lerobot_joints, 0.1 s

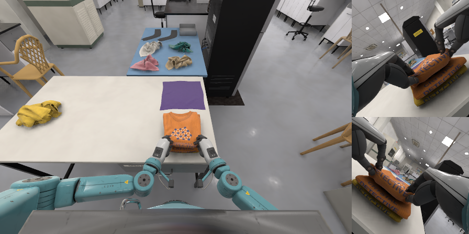R joints -8 27 -39 109 -66 -26 91, 399 -99 878, 60 28 -75, 75 13 65, 0, tips 9 37 124, 21 49 125, 5 56 126. L joints 29 31 -89 105 -57 -62 107, 400 26 879, 59 -28 -75, -75 14 -64, 1, tips 19 -35 125, 21 -52 126, 5 -50 124. Torso joints 397. Base. Head 0 52. Camera 116 0 1447, 62 0 -79, 0 -100 0
{"right_j1.pos": -8.3, "right_j2.pos": 27.4, "right_j3.pos": -39.5, "right_j4.pos": 109.2, "right_j5.pos": -65.8, "right_j6.pos": -25.9, "right_j7.pos": 90.6, "right_grip.pos": 0, "right_thumb_x.pos": 8.6, "right_thumb_y.pos": 37.1, "right_thumb_z.pos": 123.8, "right_index_x.pos": 21.4, "right_index_y.pos": 48.6, "right_index_z.pos": 125.1, "right_middle_x.pos": 4.7, "right_middle_y.pos": 55.5, "right_middle_z.pos": 126.2, "left_j1.pos": 28.9, "left_j2.pos": 30.7, "left_j3.pos": -88.9, "left_j4.pos": 104.7, "left_j5.pos": -56.7, "left_j6.pos": -61.8, "left_j7.pos": 107.1, "left_grip.pos": 1, "left_thumb_x.pos": 19.1, "left_thumb_y.pos": -35.3, "left_thumb_z.pos": 124.7, "left_index_x.pos": 21.0, "left_index_y.pos": -52.5, "left_index_z.pos": 126.3, "left_middle_x.pos": 5.3, "left_middle_y.pos": -50.3, "left_middle_z.pos": 123.8, "t1.pos": 397.1, "forward.pos": 0.0, "left.pos": 0.0, "turn_left.pos": 0.0, "pan.pos": 0.0, "tilt.pos": 51.9}

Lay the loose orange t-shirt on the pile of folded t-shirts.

{"right_j1.pos": -10.7, "right_j2.pos": 26.6, "right_j3.pos": -37.9, "right_j4.pos": 109.0, "right_j5.pos": -72.0, "right_j6.pos": -24.4, "right_j7.pos": 94.9, "right_grip.pos": 0, "right_thumb_x.pos": 19.7, "right_thumb_y.pos": 72.0, "right_thumb_z.pos": 106.8, "right_index_x.pos": 18.6, "right_index_y.pos": 25.2, "right_index_z.pos": 112.9, "right_middle_x.pos": 4.9, "right_middle_y.pos": 41.4, "right_middle_z.pos": 119.0, "left_j1.pos": 27.8, "left_j2.pos": 30.5, "left_j3.pos": -89.3, "left_j4.pos": 104.2, "left_j5.pos": -59.8, "left_j6.pos": -62.4, "left_j7.pos": 108.8, "left_grip.pos": 0, "left_thumb_x.pos": 19.5, "left_thumb_y.pos": -71.2, "left_thumb_z.pos": 107.2, "left_index_x.pos": 18.4, "left_index_y.pos": -24.9, "left_index_z.pos": 112.1, "left_middle_x.pos": 5.1, "left_middle_y.pos": -41.3, "left_middle_z.pos": 118.5, "t1.pos": 397.1, "forward.pos": 0.0, "left.pos": 0.1, "turn_left.pos": 0.0, "pan.pos": -0.1, "tilt.pos": 51.9}
